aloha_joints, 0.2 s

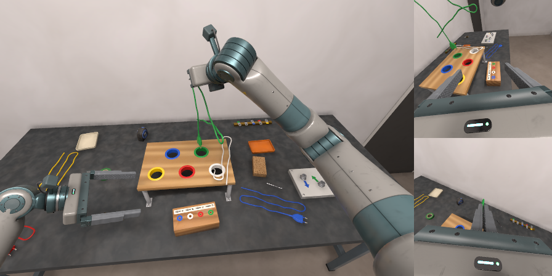R joints 67 17 -47 113 -148 94 43, 724 -3 469, 78 30 -55, 36 -93 0, 4. L joints -5 41 6 127 -84 69 -47, 451 207 246, 28 -87 -41, -95 -31 0, 128. Torso joints 829. Base. Head -3 43. Camera 138 -3 759, 73 -4 -68, -5 -100 0
[-0.083, 0.724, 0.104, 2.222, -1.470, 1.210, -0.822, 1.00, 1.171, 0.290, -0.828, 1.978, -2.585, 1.643, 0.753, 0.03, 0.829, 0.000, 0.000, 0.000, -0.052, 0.750]

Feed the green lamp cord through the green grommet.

[-0.083, 0.724, 0.104, 2.222, -1.470, 1.210, -0.822, 1.00, 1.171, 0.290, -0.827, 1.978, -2.585, 1.643, 0.753, 0.00, 0.829, 0.000, 0.000, 0.000, -0.052, 0.750]
